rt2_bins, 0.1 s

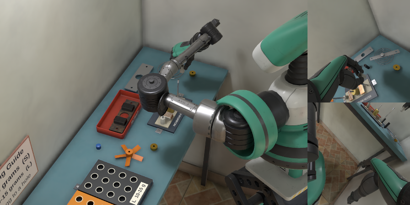R 262 -200 693, 0 0 -100, 70 71 0, 96, tips 15 -12 123, 21 106 124, 4 106 125, -12 107 122, -28 104 102. L 530 48 950, 0 0 -100, -87 -50 0, 8, tips 15 -34 124, 25 -57 126, 7 -57 125, -10 -42 57, -22 -41 51. Base. Camera -554 938 2123, 59 -41 -70, -57 -82 0

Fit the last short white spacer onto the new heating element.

0 128 128 128 128 128 128 0 128 128 128 128 128 128 128 128 128 128 128 128 128 128 128 123 136 131 128 128 128 255 128 128 128 128 128 128 128 128 128 128 128 128 128 128 128 128 128 128
